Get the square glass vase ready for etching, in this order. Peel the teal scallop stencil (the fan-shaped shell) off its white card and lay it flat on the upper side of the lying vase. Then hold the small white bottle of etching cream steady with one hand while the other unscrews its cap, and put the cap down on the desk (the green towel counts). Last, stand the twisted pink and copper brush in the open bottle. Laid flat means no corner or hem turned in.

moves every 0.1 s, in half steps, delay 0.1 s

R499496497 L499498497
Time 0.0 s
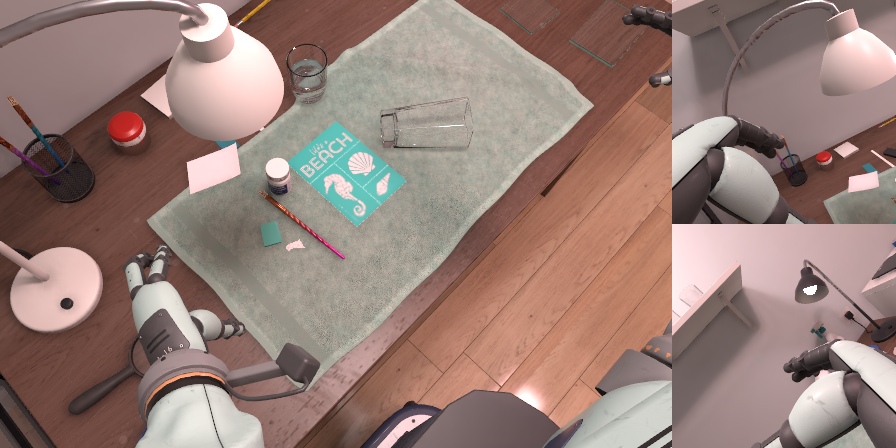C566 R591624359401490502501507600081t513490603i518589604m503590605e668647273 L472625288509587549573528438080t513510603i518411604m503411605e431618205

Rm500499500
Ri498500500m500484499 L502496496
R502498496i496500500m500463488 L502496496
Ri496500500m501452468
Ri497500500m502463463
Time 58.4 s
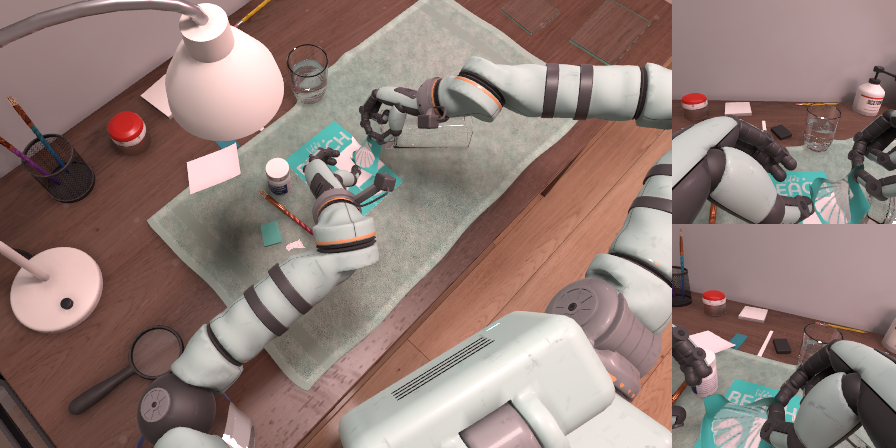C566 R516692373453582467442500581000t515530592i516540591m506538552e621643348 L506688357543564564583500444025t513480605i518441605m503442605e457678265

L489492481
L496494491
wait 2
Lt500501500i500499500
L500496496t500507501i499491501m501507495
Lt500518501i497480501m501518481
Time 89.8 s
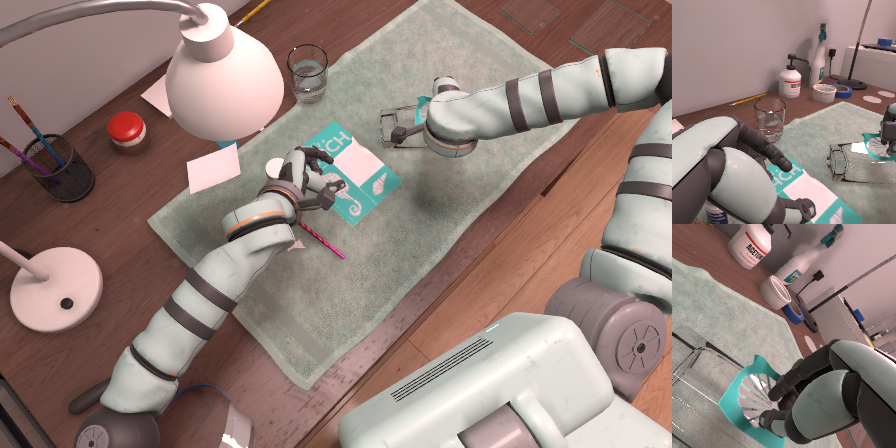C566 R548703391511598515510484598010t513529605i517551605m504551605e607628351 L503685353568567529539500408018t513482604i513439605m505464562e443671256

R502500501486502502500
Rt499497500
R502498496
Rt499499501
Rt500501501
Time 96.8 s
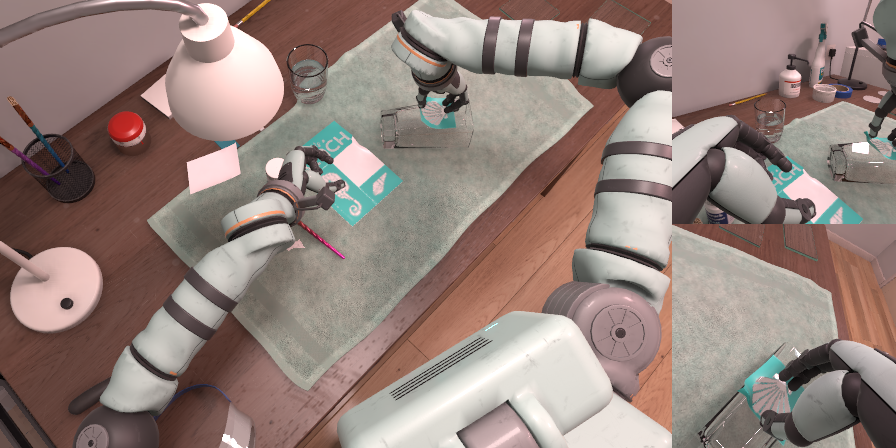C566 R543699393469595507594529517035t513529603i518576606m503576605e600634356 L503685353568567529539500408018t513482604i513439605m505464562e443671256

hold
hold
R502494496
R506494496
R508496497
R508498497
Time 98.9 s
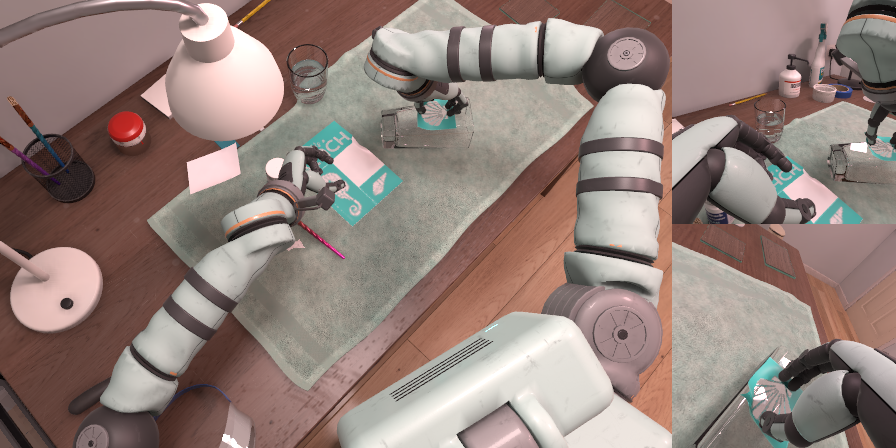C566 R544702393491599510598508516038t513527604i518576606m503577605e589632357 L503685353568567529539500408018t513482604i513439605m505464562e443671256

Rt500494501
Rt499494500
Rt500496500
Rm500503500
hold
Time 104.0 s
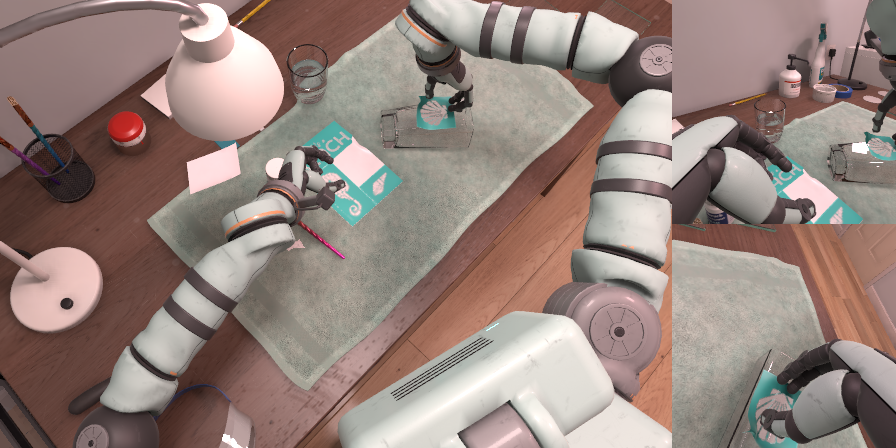C566 R546699397472595514594530485029t513531604i517571606m503573606e598634356 L503685353568567529539500408018t513482604i513439605m505464562e443671256

Rt500501500
hold
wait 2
R500498496496510500500
R500502496491518500500t500500501
R502504496493520496500
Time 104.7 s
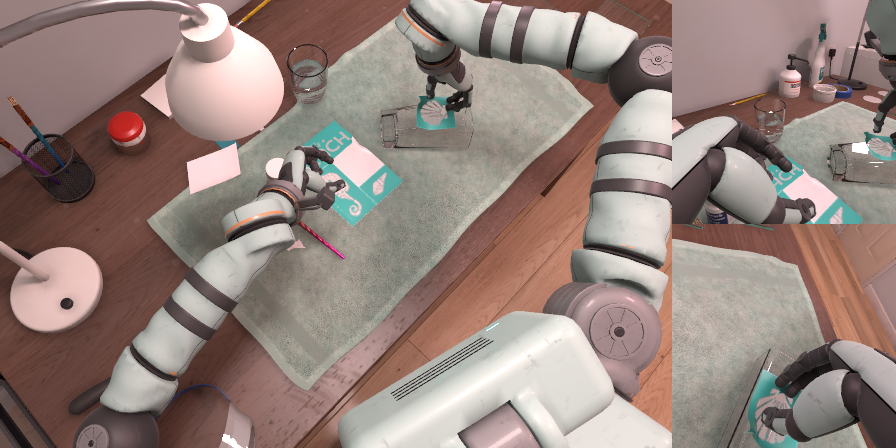C566 R546699397472595513594530482023t513532604i517568606m503568605e597635357 L503685353568567529539500408018t513482604i513439605m505464562e443671256

R500504496497522492500t500499500
R500502496498518490500t500499500
R499502497497510487500
R499502497497506487500
R497502496497502487500
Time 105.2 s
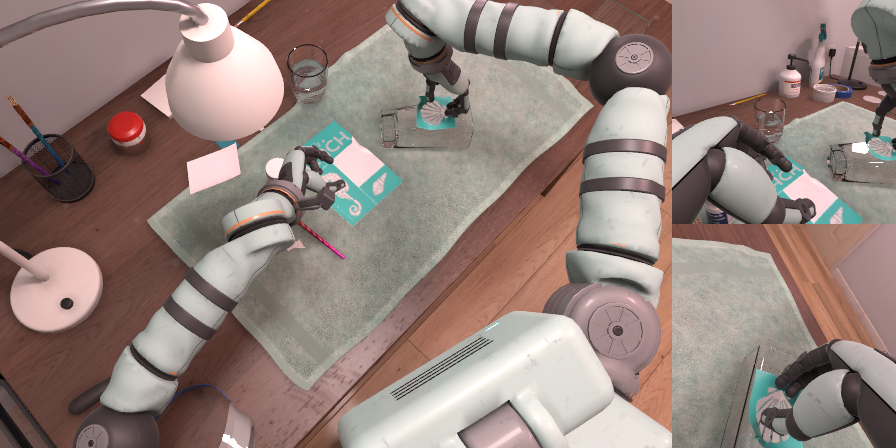C566 R547701397482597513591522465024t513531604i517568606m503568605e591635358 L503685353568567529539500408018t513482604i513439605m505464562e443671256

R498502499496500487500
R498500499495500488500
hold
Ri500501500
hold
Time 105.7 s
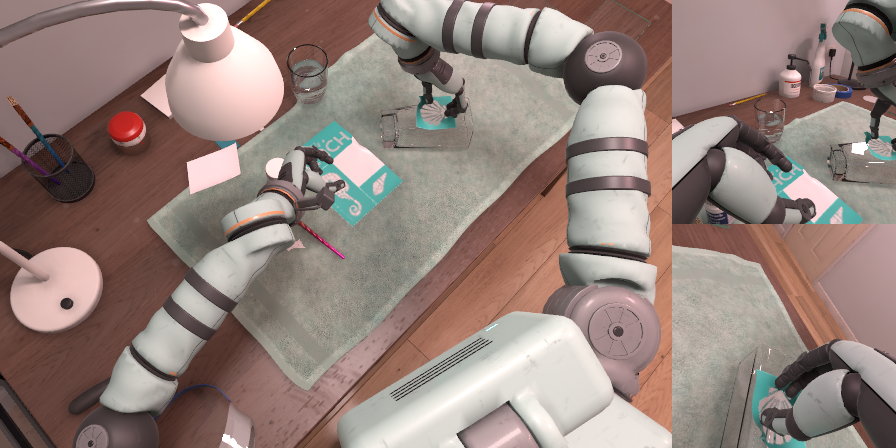C566 R546702397492599509592511463024t513531604i518567606m503568605e585636359 L503685353568567529539500408018t513482604i513439605m505464562e443671256

hold
R499500497498500495500
R499502497497500492500
R498502499497500492500
R499500497498500495500i500502500
R501500498499500497500i501503500
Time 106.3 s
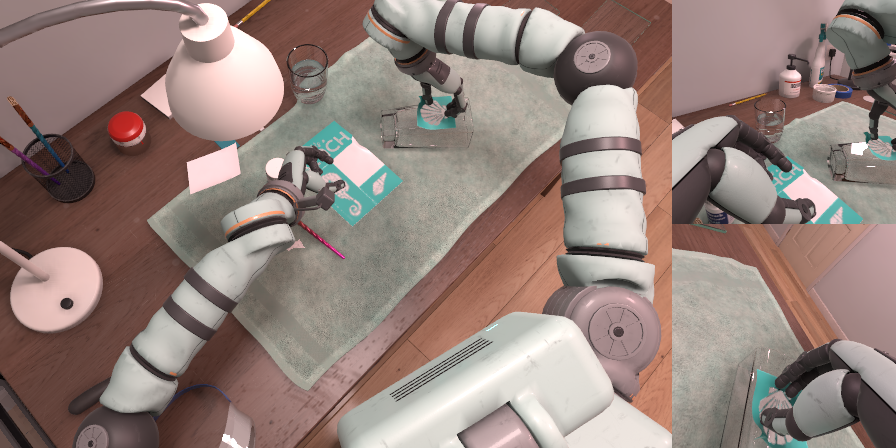C566 R546702397497600507593506463024t513531604i518567605m503568605e581636359 L503685353568567529539500408018t513482604i513439605m505464562e443671256

hold
hold
Rt500497500i500502500
Rt502497499i500501500
Rt502496499
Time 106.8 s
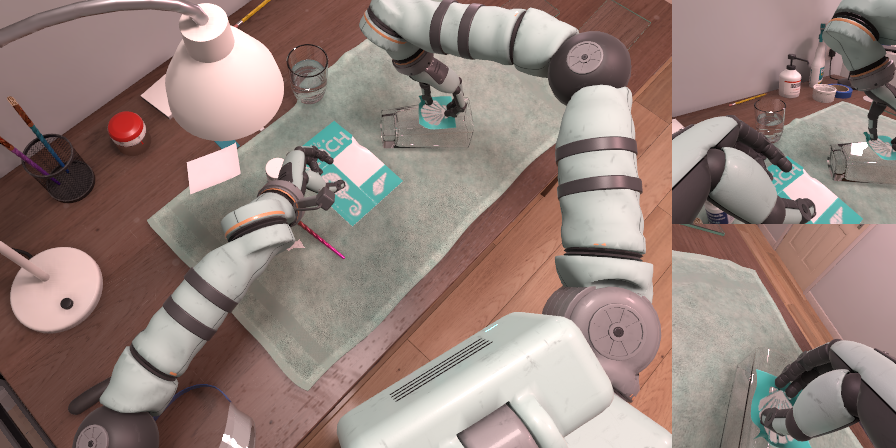C566 R546703397498600507593504463024t513531604i518567605m503568605e580636359 L503685353568567529539500408018t513482604i513439605m505464562e443671256

Rt501495500
Rt500493501
Rt499492501
Rt499492500
Rt499493500
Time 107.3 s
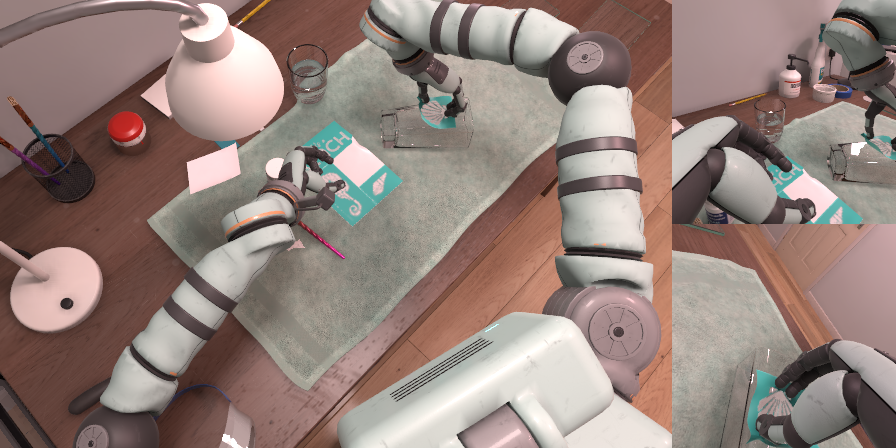C566 R546703397498600507593504463031t514523604i518567605m503567605e580636359 L503685353568567529539500408018t513482604i513439605m505464562e443671256

Rt499493500
hold
hold
Rt500497500
hold
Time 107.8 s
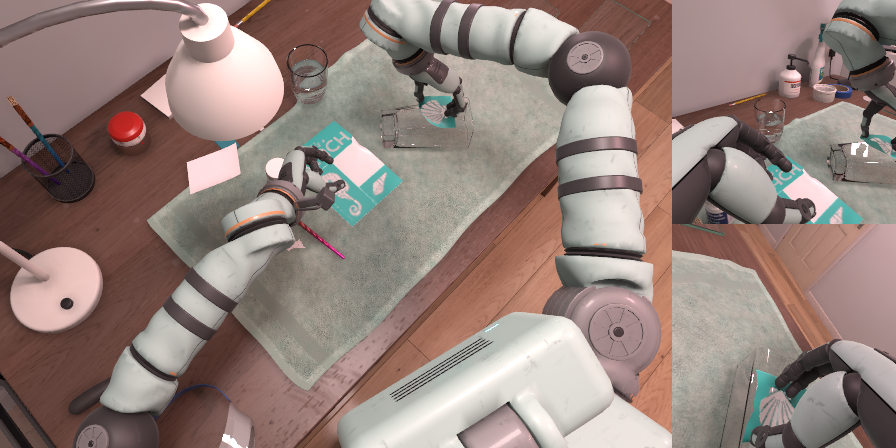C566 R546703397498600507593504463040t513515604i518567605m503567605e580636359 L503685353568567529539500408018t513482604i513439605m505464562e443671256

Rt500498500
hold
hold
hold
hold
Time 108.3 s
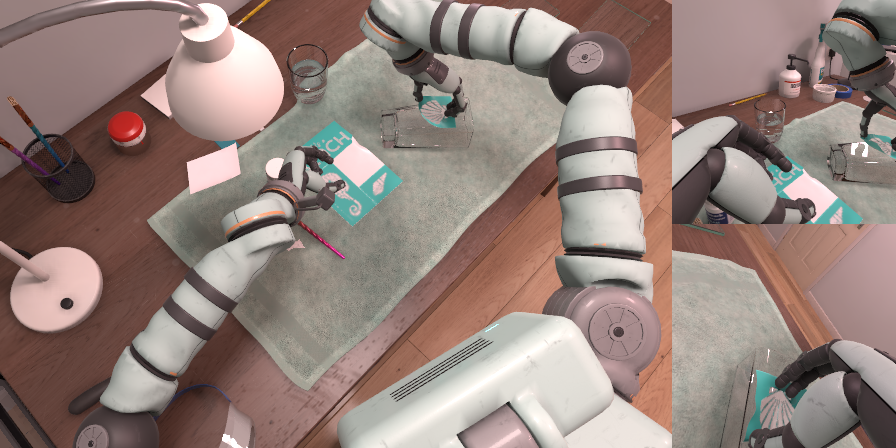C566 R546703397498600507593504463042t513513604i518567605m503567605e580636359 L503685353568567529539500408018t513482604i513439605m505464562e443671256

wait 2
R499500497499500497500
R499502497496500494500
R499502497496500494500
R499502497496500494500
R499502497498500495500i500502500
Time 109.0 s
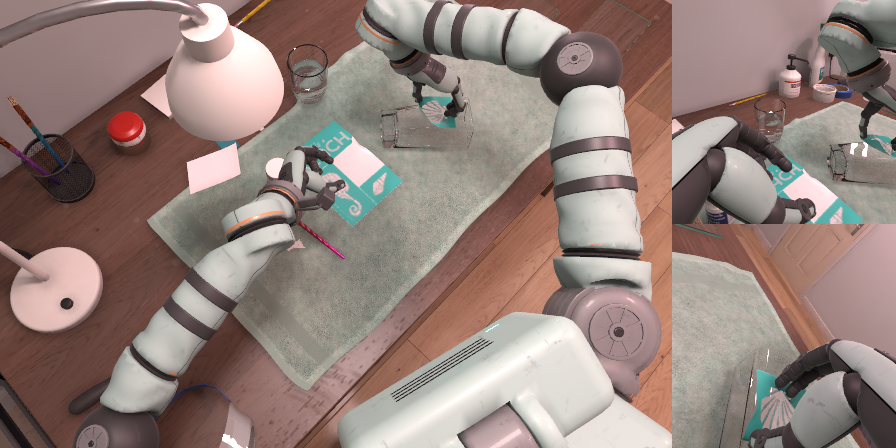C566 R546703397502600505593500463042t513512604i518567605m503567605e577636359 L503685353568567529539500408018t513482604i513439605m505464562e443671256

R501502498498500495500
hold
hold
Ri500501501
hold
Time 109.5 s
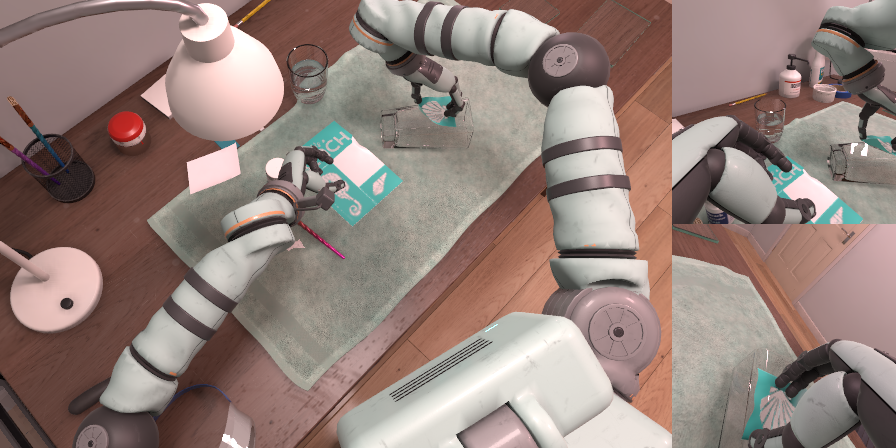C566 R546703397506600503593495463043t513512604i518567605m503568605e574636359 L503685353568567529539500408018t513482604i513439605m505464562e443671256

hold
R499500497503500504500i500502500
R496500498504500506500
R491502496503500508500i499503499
R482502495503500508500
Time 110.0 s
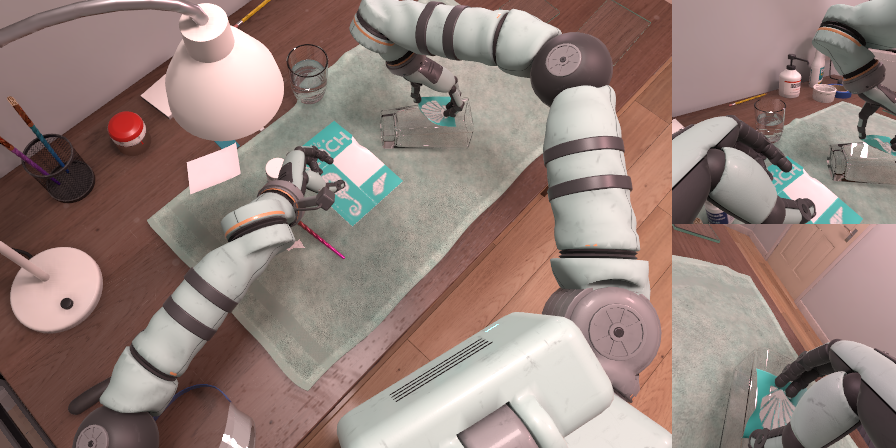C566 R546703397505600504593497463043t513512604i518568605m503568605e575636359 L503685353568567529539500408018t513482604i513439605m505464562e443671256

R475504496i498499500
R469506495i499496500
R466506496i499496500
R466508496
R466508496i499497501
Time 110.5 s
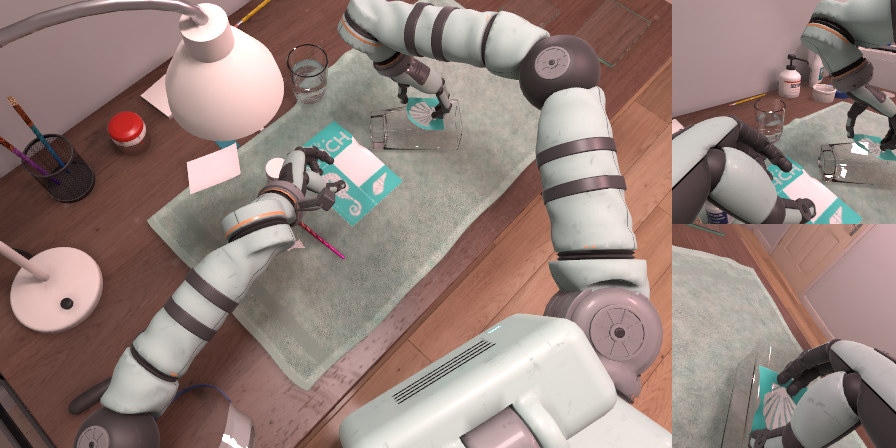C566 R539703396502600505593500463046t513512604i518572605m503570605e570637359 L503685352568567529539500408018t513482604i513439605m505464562e443671256

R467510495
R469510495501494503500i500497501
R473510495500488504500i499495500
R479512494498480504500
R486512493496478503500
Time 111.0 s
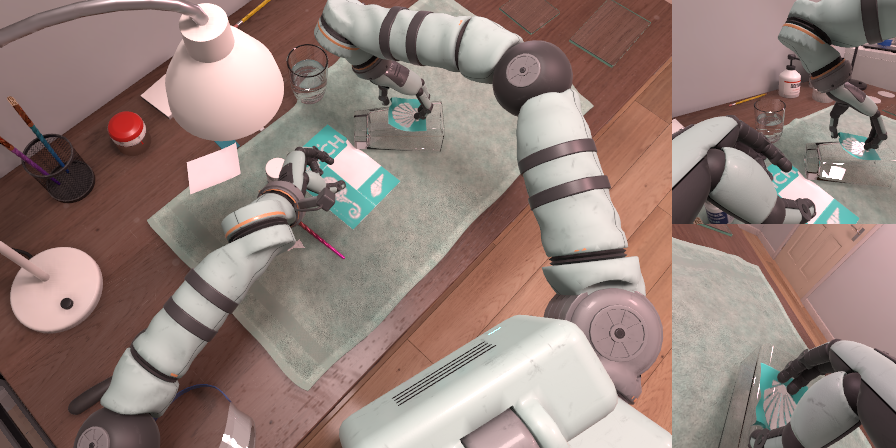C566 R531703395503600505595499467048t513512604i518574605m503572605e563638358 L503685352568567529539500408018t513482604i513439605m505464562e443671256

R493512496498488504500
Ri500494501
R500498500500500500500
hold
hold
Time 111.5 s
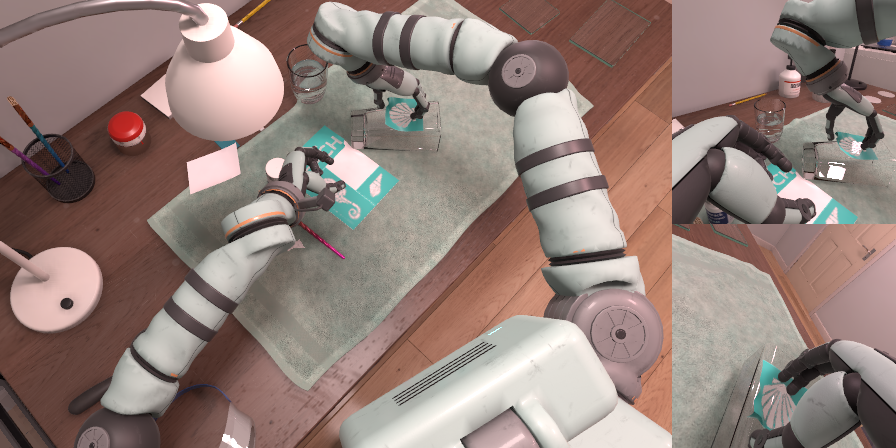C566 R530703395504600503597496477047t513512604i518575606m503569605e561637358 L503685352568567529539500408018t513482604i513439605m505464562e443671256

R500500496 L502496496
hold
hold
R502500496501500512500
R504496497504498527500
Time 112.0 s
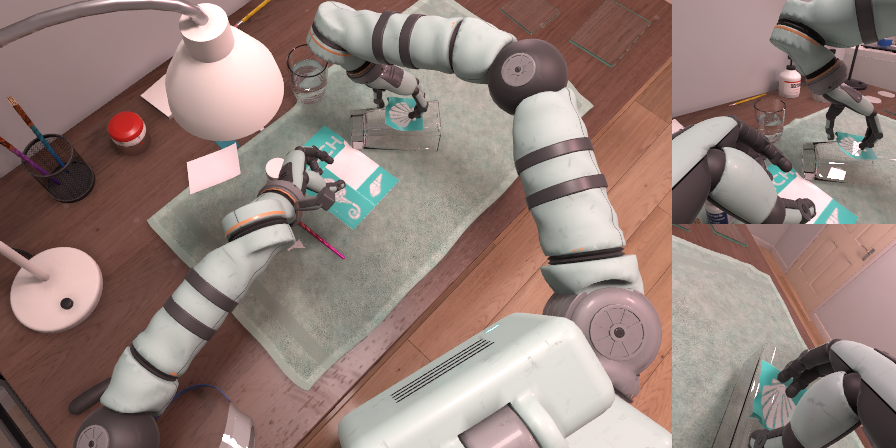C566 R530703395504600504597497477047t513512604i518575606m503568605e562637358 L503685353568567529539500408018t513482604i513439605m505464562e443671256

R506494496506498532500i499495500
R506496496507500530500
R505498498505500530500
R505498498504500527500
R508500497504500518500
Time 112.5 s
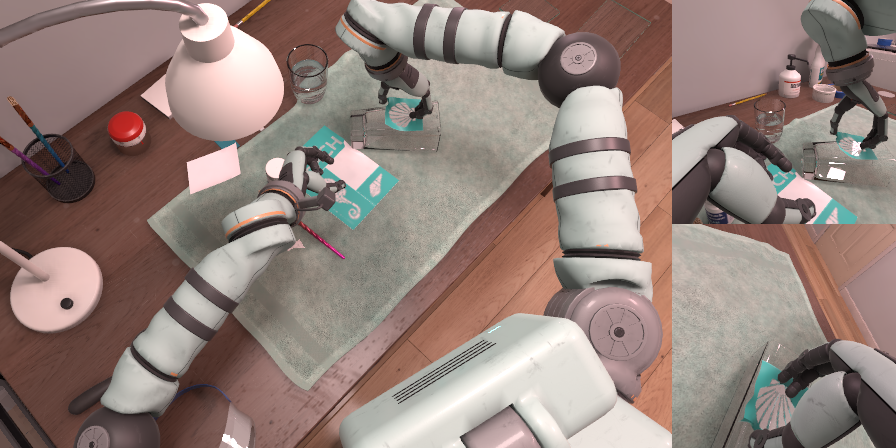C566 R531701395480597509595522478047t513512604i518574605m503568605e578636359 L503685352568567529539500408018t513482604i513439605m505464562e443671256

R512504499
R518504500i500497500
R522504500498500504500i500498500
R529502501
R531500500
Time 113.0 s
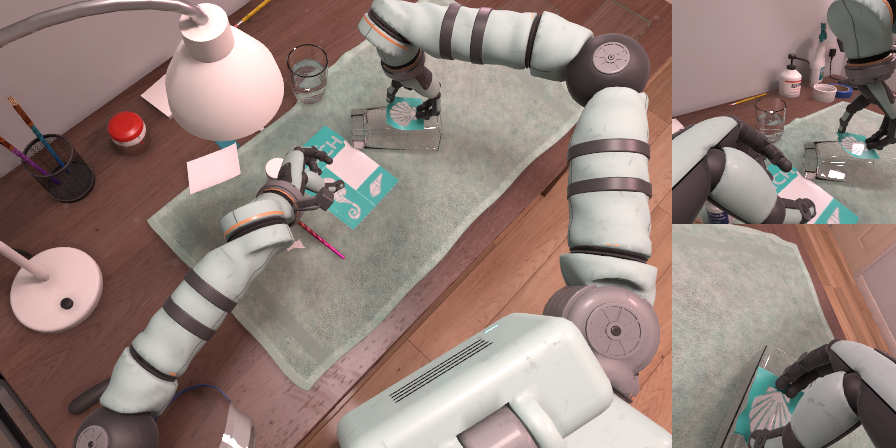C566 R534701395472596511593529478042t513512604i517565605m503567605e587636359 L503685353568567529539500408018t513482604i513439605m505464562e443671256

R533500501
R531500500
R530500499
R525500499
R519500498
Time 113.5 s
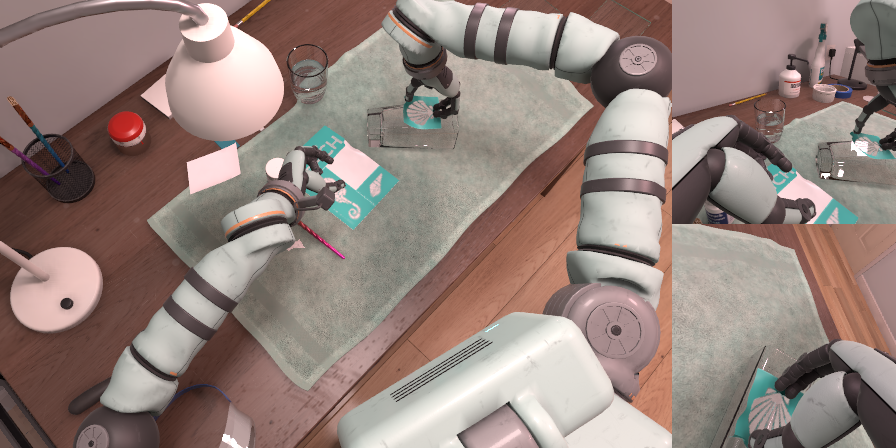C566 R543701395472595511593530478041t513512604i517564605m503566605e594636358 L503685353568567529539500408018t513482604i513439605m505464562e443671256

R514500498
R509500500
hold
hold
R502498496
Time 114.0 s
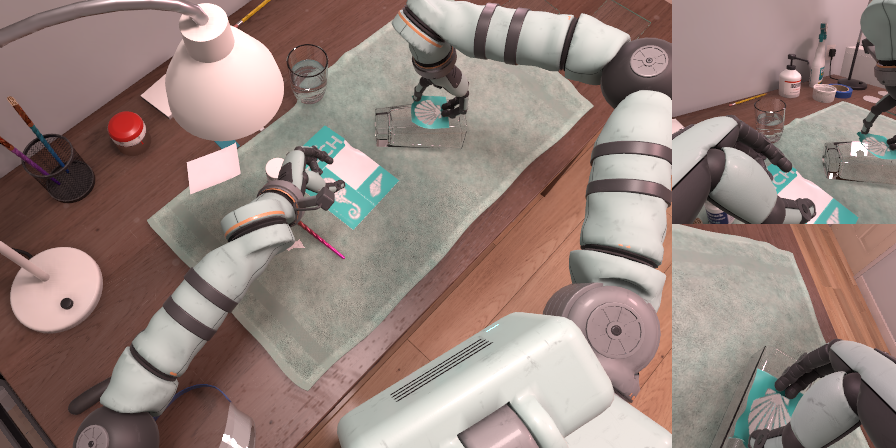C566 R545701396472595510593530478041t513512604i517564605m503566605e596636357 L503685353568567529539500408018t513482604i513439605m505464562e443671256

R502494496
R503486499
R501478498500498500500
R502470496500494504500
R502464496500488509500
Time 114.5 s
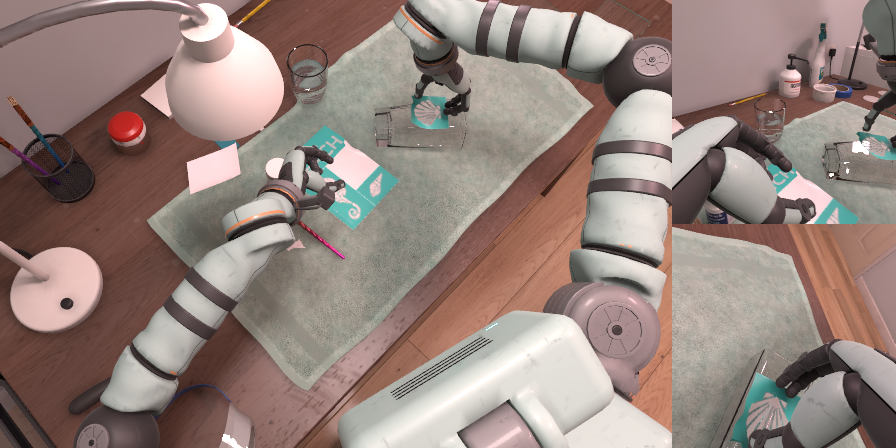C566 R546699396472595510593530479043t513512604i517568605m503567605e597635357 L503685353568567529539500408018t513482604i513439605m505464562e443671256

R503460504499482515500
R506462510497478519500
R509470513497478519500
R509478513499480515500
R505486507500486509500
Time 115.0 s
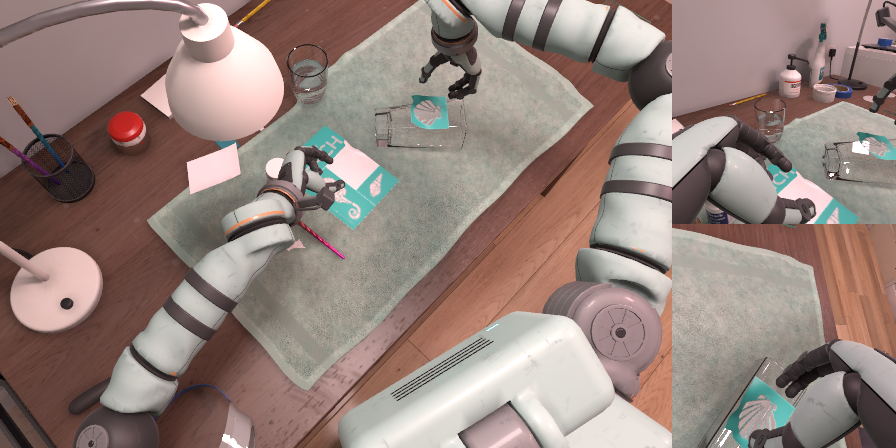C566 R546690398457590503590543494043t513512604i517568605m503567605e604634354 L503685353568567529539500408018t513482604i513439605m505464562e443671256

hold
hold
hold
Rt501483500i496515500m501473478
Rt501480500i496519499m502469461
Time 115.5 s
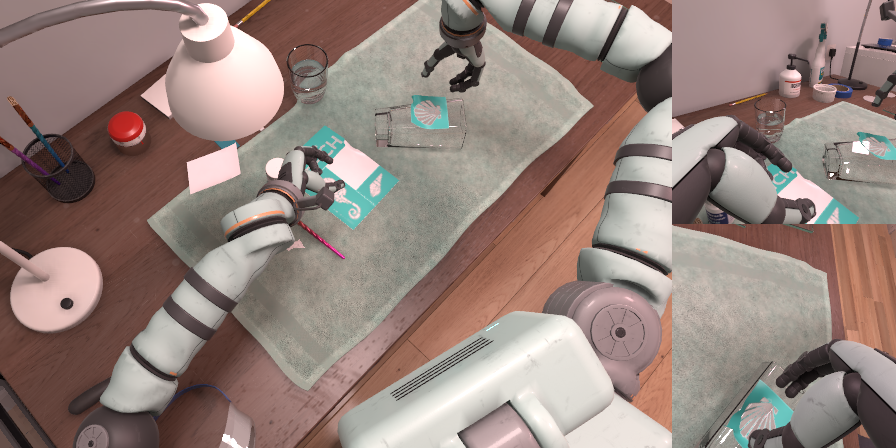C566 R547688399454589500589546499043t513512605i517569606m503566605e605634354 L503685353568567529539500408018t513482604i513439605m505464562e443671256

hold
Rt500489498m500493477
Ri499504499m501499492
Rm500500496
hold
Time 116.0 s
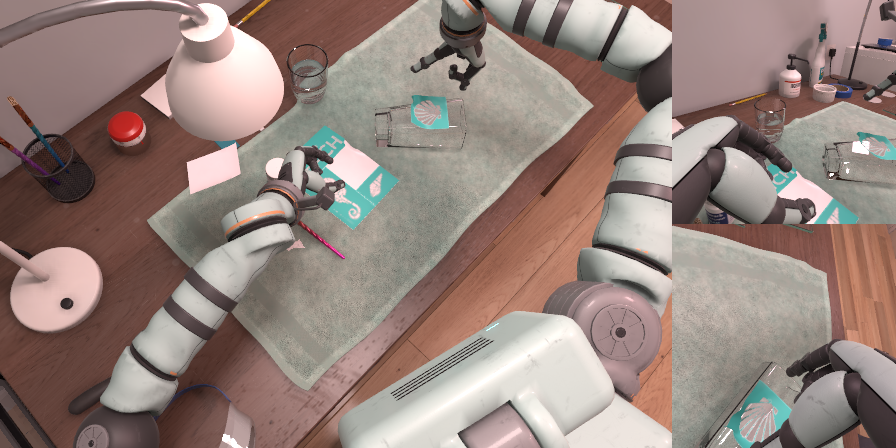C566 R547689399454589500589546499060t513490603i513589604m505537564e605634354 L503685353568567529539500408018t513482604i513439605m505464562e443671256

Rm500500499
hold
R500498500500496504500t500505501i500494501
R496500507498486513500t500509500i500489496
R494500513497478519500t500512495i500488492
R495500515498476521500t499513489i500491489
R495502515498474521500t500512487i501491488
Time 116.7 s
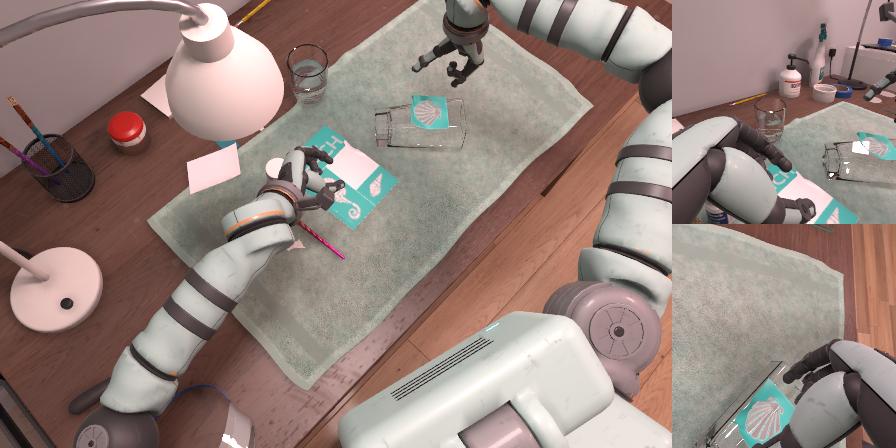C566 R546689401447584494584553507046t513498603i513576603m505537563e606635353 L503685353568567529539500408018t513482604i513439605m505464562e443671256

R494502517500472522500t500511490i501490493
R494500517499474524500t501511495i501490496
R494502517497474523500t501510498i501490499
R492504516497472523500t500504500i500495500
R491504513498472521500i500495500
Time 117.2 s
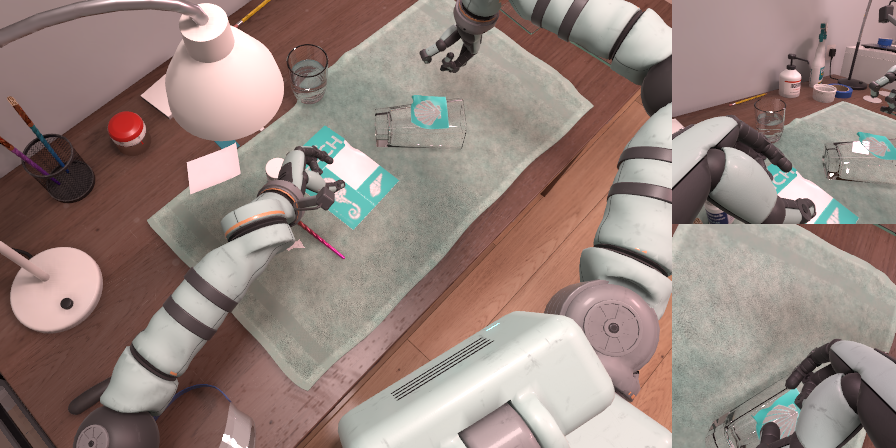C566 R544690406434571477566570525021t514516590i514562591m505537563e608637354 L503685353568567529539500408018t513482604i513439605m505464562e443671256

R493506510498474521500
R496510507497474523500t500501500i500498500
R497516505499474524500t501504499
R497518501500474522500
R497520496498472521500t500501500i500498500
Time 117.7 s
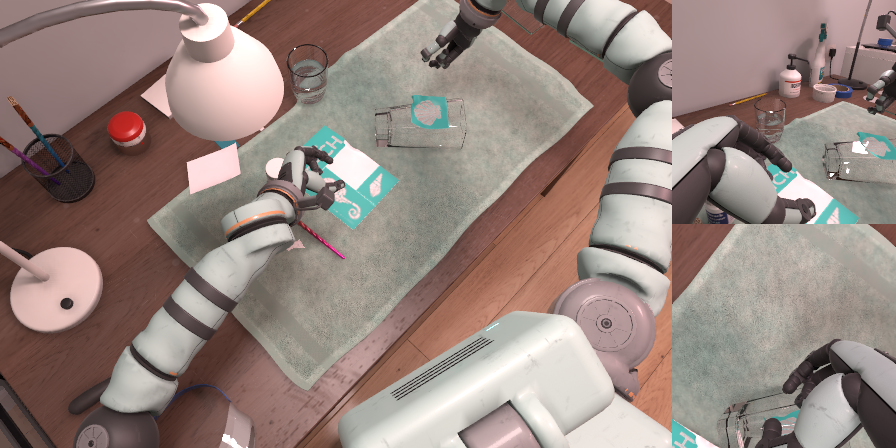C566 R542693409429555457541583538016t514518591i514557591m505537563e606641356 L503685353568567529539500408018t513482604i513439605m505464562e443671256

R496524494498472521500t500503500i501495499m500500498
R496526491498474521500t500500501i500499500m500500499
R496528487498474521500t500502500i500501500m500500501
R494528481497478519500m500500501
R492524476500482513500t500501500
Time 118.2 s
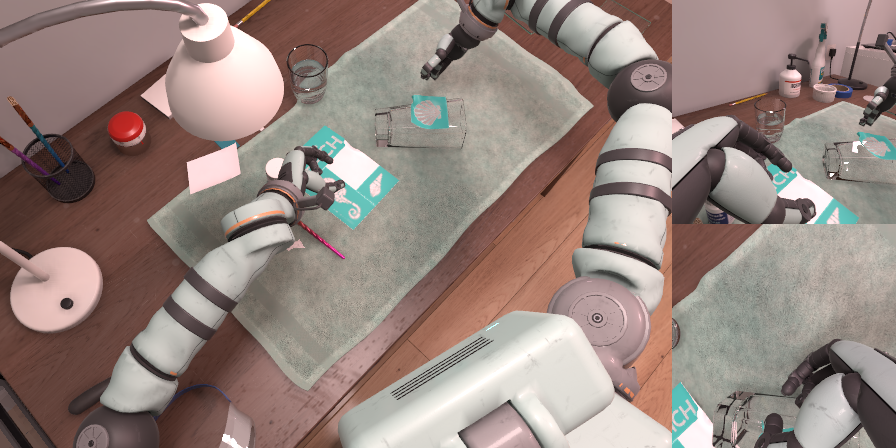C566 R541701407433539437512589543012t514521591i515555591m505537562e602647358 L503685353568567529539500408018t513482604i513439605m505464562e443671256

R493516479500488509500
hold
R498498495
hold
hold
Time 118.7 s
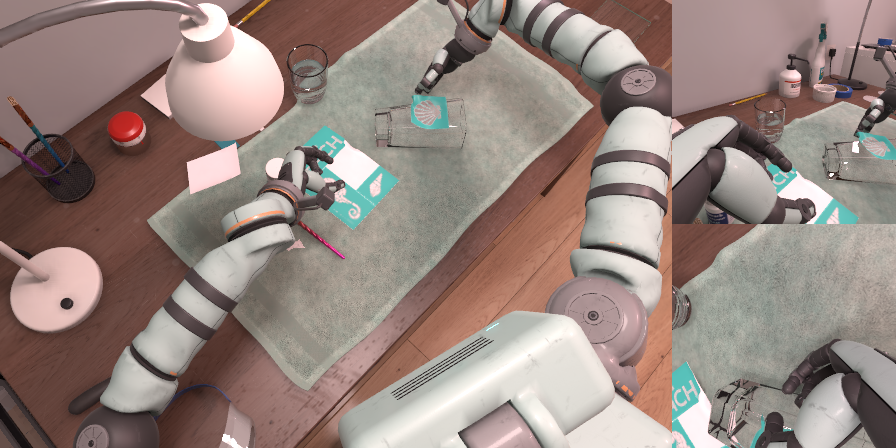C566 R539705403436534431501590543012t514522591i514556591m505537562e602650359 L503685353568567529539500408018t513482604i513439605m505464562e443671256

hold
R498494490
R495494484503500499500
R492494480
R493494479
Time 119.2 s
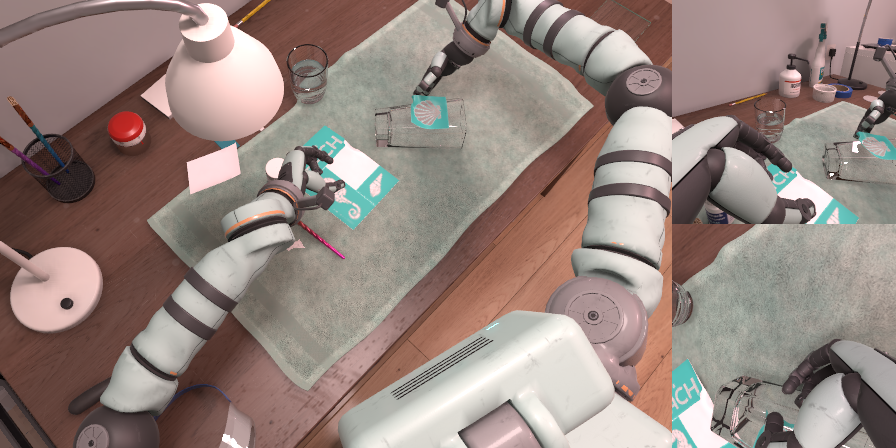C566 R538705402436535431501590544012t514522591i514556591m505537562e603649358 L503685353568567529539500408018t513482604i513439605m505464562e443671256

R492496480
R492496485
R496496489
R498496490e494498504
Re492496503
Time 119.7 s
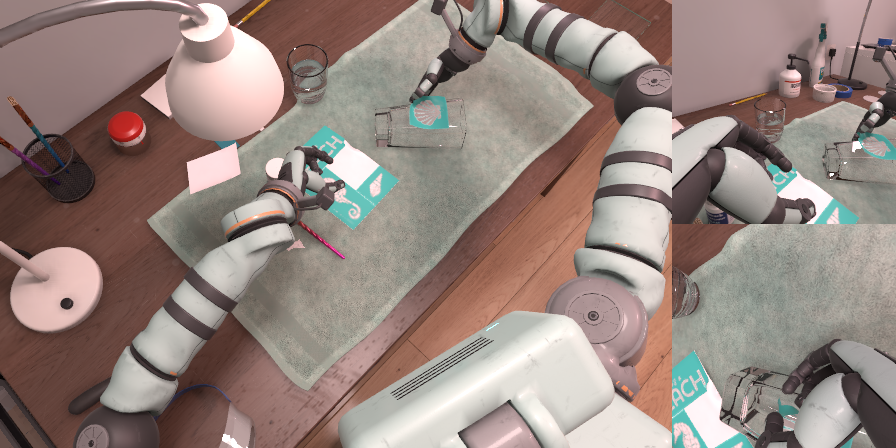C566 R537705398436535431501590544012t514522591i514556591m505537562e605648357 L503685353568567529539500408018t513482604i513439605m505464562e443671256

hold
hold
hold
Ri499501501
hold
R500496496
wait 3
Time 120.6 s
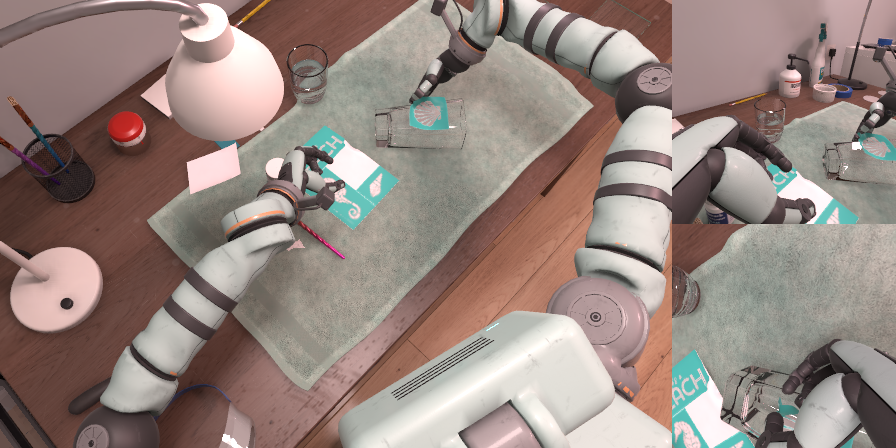C566 R537705398436535431501590544012t514522591i514556592m505537562e605647357 L503685353568567529539500408018t513482604i513439605m505464562e443671256

Rt501505500i501495500
hold
Ri501495500
Ri500495500
Ri500495500
Rt500501500i501495500
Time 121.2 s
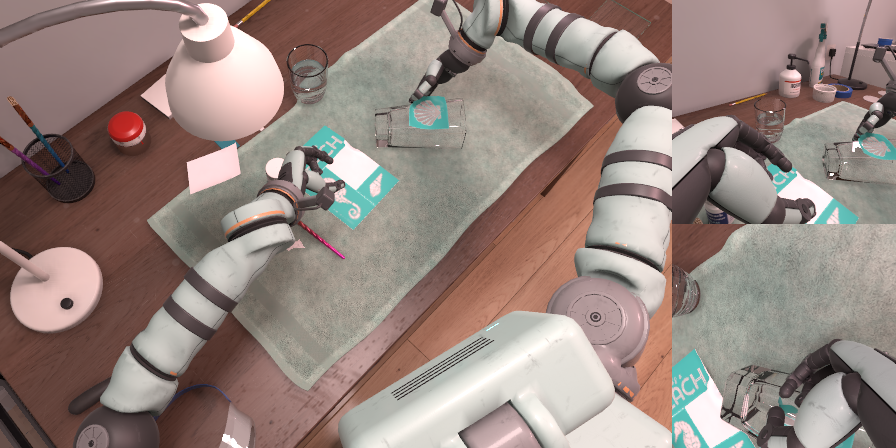C566 R537705398436535431501590544004t515527591i515551592m505536562e605647357 L503685353568567529539500408018t513482604i513439605m505464562e443671256

Rt500502500i501495500
Rt500503500i501495500
Rt499504499i500495499
Rt500505500i501495499
Rt500504500i501495499
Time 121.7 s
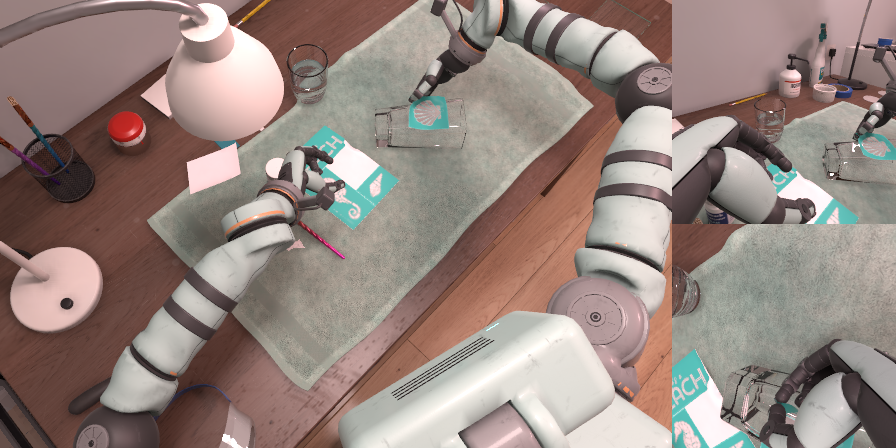C566 R537705398436535431501590544000t515530591i516544592m505536562e605647357 L503685353568567529539500408018t513482604i513439605m505464562e443671256

Rt500504500
Rt500501499i500498499
Rt500504498i500496497
Rt500507496i500494495m500500498
Rt501508496i501493495m500500497
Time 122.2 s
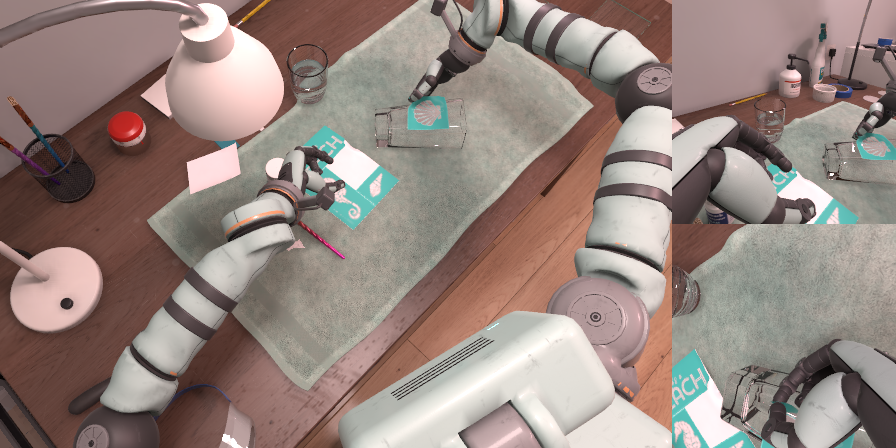C566 R537705398436535431501590544000t515531591i517542592m505536562e605647357 L503685353568567529539500408018t513482604i513439605m505464562e443671256

R500496496
Rm500500497
R501496494m500500497
R499498493
Rm500500497
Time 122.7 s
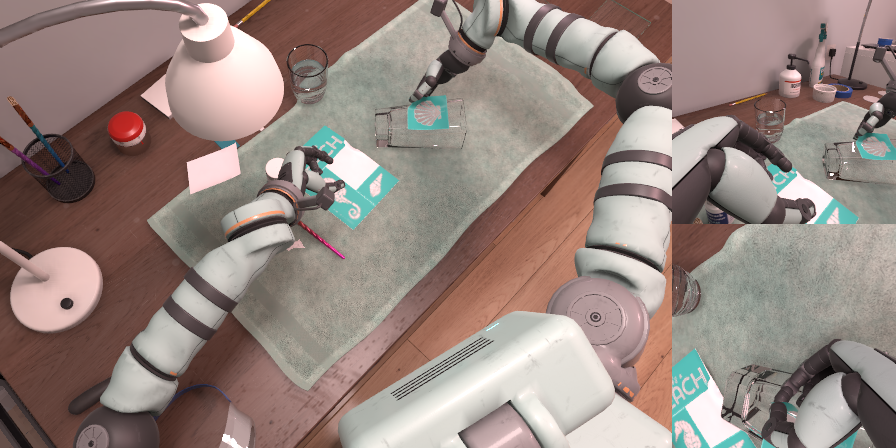C566 R536705397436535431501590544000t515531591i516542592m505537558e606647357 L503685353568567529539500408018t513482604i513439605m505464562e443671256

Rt500507497i501494496
Rt500505498i501496498m500500498
Rt500504498m500501498
Rm500501500
Rm500500501
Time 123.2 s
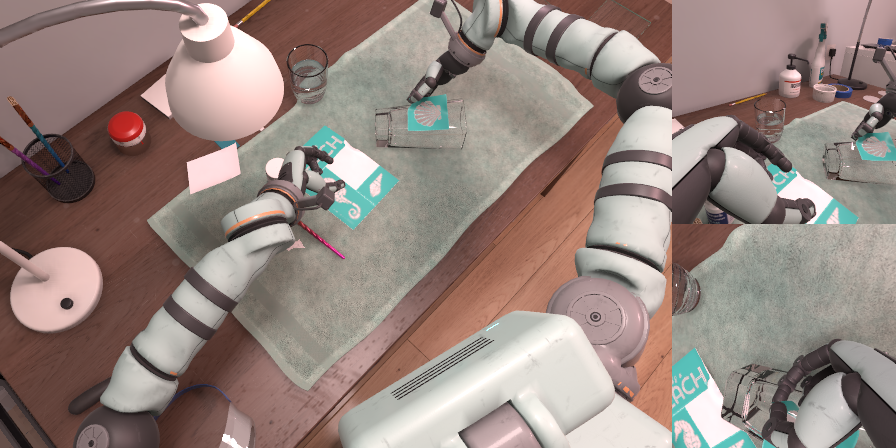C566 R536705397436535431501590544000t515532591i517542592m505537555e606647357 L503685353568567529539500408018t513482604i513439605m505464562e443671256

hold
hold
Rt500503498i500498498m500500501
Rt500499499i499504499m500499503
Rt500495500i498510500m500500504
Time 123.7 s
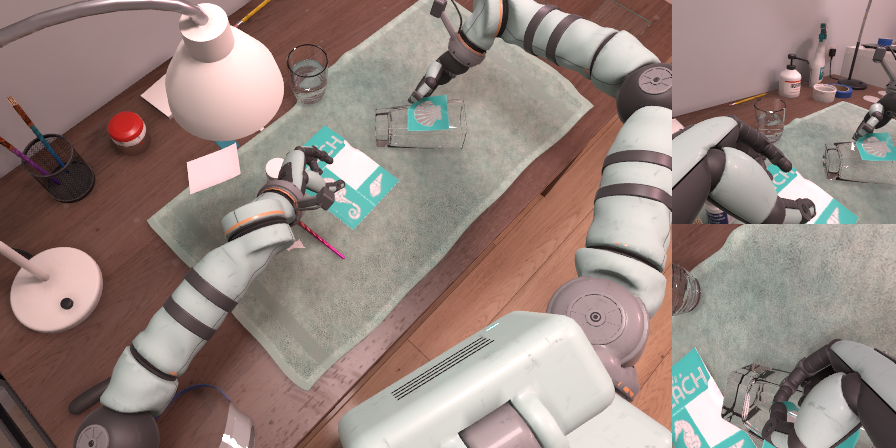C566 R536705397436535431501590544000t515531591i517542592m505537556e606647357 L503685353568567529539500408018t513482604i513439605m505464562e443671256

Rt500493500i498512500m500500504
Ri498510501m500501504
Ri499506500
Ri499505501m500500502
hold
